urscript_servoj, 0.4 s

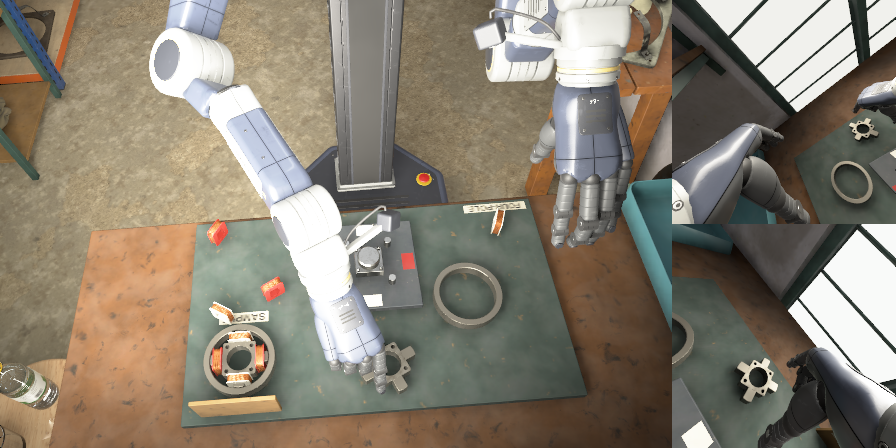R joints 14 54 -62 49 42 -47 7, 667 -78 880, 0 0 -100, 92 38 0, 72, tips 15 -12 123, 15 106 124, 6 44 74, -10 40 67, -21 39 60. L joints -4 47 -3 94 -2 -104 5, 575 153 1108, 0 0 -100, -100 0 0, 96, tips 15 12 123, 21 -106 124, 4 -106 125, -13 -107 122, -28 -104 102. Torso joints 670. Camera 923 -97 1644, -53 0 -85, 7 100 -4
servoj([0.2495, 0.9425, -1.0851, 0.8484, 0.7260, -0.8228, 0.1225]) # right
rq_move(64) # right
set_thumb([0.015, -0.012, 0.123]) # right
set_index([0.015, 0.106, 0.124]) # right
set_middle([0.006, 0.044, 0.074]) # right
set_ring([-0.010, 0.040, 0.067]) # right
set_little([-0.021, 0.039, 0.060]) # right
servoj([-0.0766, 0.8214, -0.0454, 1.6358, -0.0398, -1.8134, 0.0959]) # left
rq_move(0) # left
set_thumb([0.015, 0.012, 0.123]) # left
set_index([0.021, -0.106, 0.124]) # left
set_middle([0.004, -0.106, 0.125]) # left
set_ring([-0.013, -0.107, 0.122]) # left
set_little([-0.028, -0.104, 0.102]) # left
set_torso([0.670])

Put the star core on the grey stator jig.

servoj([0.0941, 0.9649, -1.0558, 0.6689, 0.7457, -0.7318, 0.1158]) # right
set_index([0.016, 0.106, 0.124]) # right
set_middle([0.006, 0.043, 0.075]) # right
set_ring([-0.010, 0.040, 0.066]) # right
